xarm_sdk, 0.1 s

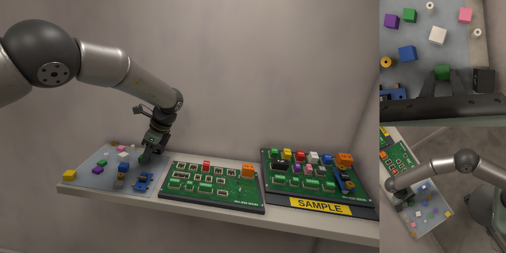R 640 100 18, -23 28 -93, 76 65 0, 27. Base. Camera 323 -486 401, 61 70 -37, 77 -63 6
arm.set_servo_cartesian([640.4, 100.3, 18.4, 179.8, -21.2, 130.6])
arm.set_gripper_position(205)
base.move(0.0, 0.0, 0.0)

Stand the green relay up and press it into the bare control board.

arm.set_servo_cartesian([640.4, 100.7, 33.8, 180.7, -21.7, 127.5])
arm.set_gripper_position(0)
